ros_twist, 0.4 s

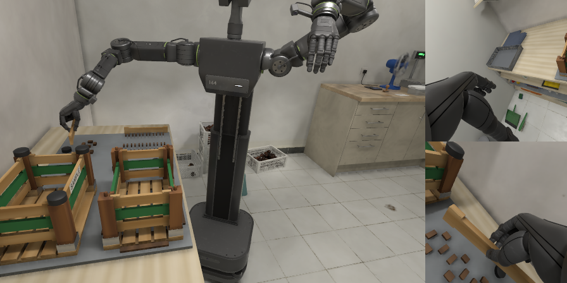R 458 -541 169, 0 0 -100, 66 -76 0, 4, tips 13 31 104, 20 48 105, 5 48 105, -9 34 50, -18 34 45. L 491 287 499, 0 0 -100, -100 0 0, 81, tips 13 10 103, 18 -89 104, 3 -90 105, -11 -90 102, -24 -88 86. Base. Camera 1182 215 570, -88 -22 -42, -27 96 7

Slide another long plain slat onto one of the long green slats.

right_twist: {linear: {x: 0.110, y: 0.166, z: 0.125}, angular: {x: 0.01, y: 0.00, z: 0.24}}
right_gripper: {position: 0.000}
right_thumb: {thumb_x: 0.000, thumb_y: 0.000, thumb_z: 0.000}
right_index: {index_x: 0.000, index_y: 0.000, index_z: 0.000}
right_middle: {middle_x: 0.000, middle_y: 0.000, middle_z: 0.000}
right_ring: {ring_x: 0.000, ring_y: 0.003, ring_z: -0.004}
right_little: {little_x: -0.001, little_y: 0.002, little_z: -0.004}
left_twist: {linear: {x: 0.000, y: 0.000, z: 0.000}, angular: {x: 0.00, y: 0.00, z: 0.00}}
left_gripper: {position: 0.081}
left_thumb: {thumb_x: 0.000, thumb_y: 0.000, thumb_z: 0.000}
left_index: {index_x: 0.000, index_y: 0.000, index_z: 0.000}
left_middle: {middle_x: 0.000, middle_y: 0.000, middle_z: 0.000}
left_ring: {ring_x: 0.000, ring_y: 0.000, ring_z: 0.000}
left_little: {little_x: 0.000, little_y: 0.000, little_z: 0.000}
cmd_vel: {linear: {x: 0.000, y: 0.000}, angular: {z: 0.000}}
